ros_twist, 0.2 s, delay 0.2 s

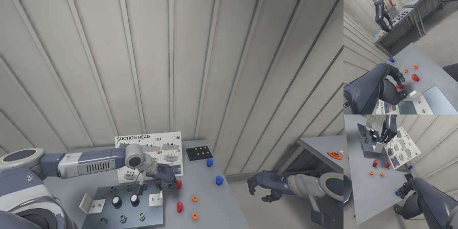R 419 -265 242, 0 0 -100, 50 87 0, 23, tips 15 28 125, 23 66 126, 6 65 125, -10 40 66, -22 39 60. L 364 118 205, -4 3 -100, -33 94 4, 22, tips 15 -28 124, 24 -65 125, 6 -65 125, -10 -41 60, -22 -40 55. Base. Camera 119 23 767, 82 21 -54, 25 -97 0

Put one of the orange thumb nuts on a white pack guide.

right_twist: {linear: {x: 0.002, y: -0.003, z: -0.002}, angular: {x: 0.00, y: 0.00, z: 0.00}}
right_gripper: {position: 0.023}
right_thumb: {thumb_x: 0.000, thumb_y: 0.000, thumb_z: 0.000}
right_index: {index_x: 0.000, index_y: 0.000, index_z: 0.000}
right_middle: {middle_x: 0.000, middle_y: 0.000, middle_z: 0.000}
right_ring: {ring_x: 0.000, ring_y: 0.000, ring_z: 0.000}
right_little: {little_x: 0.000, little_y: 0.000, little_z: 0.000}
left_twist: {linear: {x: 0.002, y: -0.050, z: -0.005}, angular: {x: 0.00, y: 0.00, z: 0.00}}
left_gripper: {position: 0.023}
left_thumb: {thumb_x: 0.000, thumb_y: 0.000, thumb_z: 0.000}
left_index: {index_x: 0.000, index_y: 0.000, index_z: 0.000}
left_middle: {middle_x: 0.000, middle_y: 0.000, middle_z: 0.000}
left_ring: {ring_x: 0.000, ring_y: 0.000, ring_z: 0.005}
left_little: {little_x: 0.002, little_y: 0.004, little_z: 0.006}
cmd_vel: {linear: {x: 0.000, y: 0.000}, angular: {z: 0.00}}
